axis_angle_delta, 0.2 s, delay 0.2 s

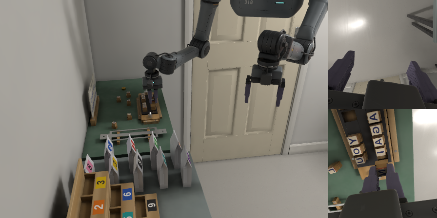R 308 -476 96, 0 0 -100, -42 91 0, 17. L 565 29 291, 0 0 -100, 0 -100 0, 94. Base. Camera 1543 -15 773, -83 -27 -48, -30 95 -2

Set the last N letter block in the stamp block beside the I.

right position: 0.1 0.2 -2.0; rotation: -0.83 0.55 0.00 7.5; gripper: 0.9
left position: 0.0 0.0 0.0
base: 0.0 0.0 0.0
